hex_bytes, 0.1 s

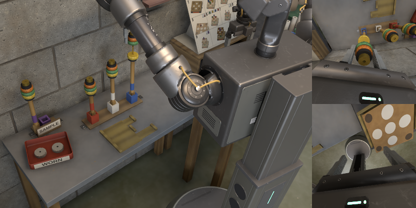R 399 805 1267, 0 100 0, 87 0 49, 110. L -48 780 1239, 0 100 0, -95 0 -32, 49. Base. Camera 1850, 4 68 74, 100 -6 0

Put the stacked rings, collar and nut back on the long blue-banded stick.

8008008008008008000007FD80481C800800800A0B800800800
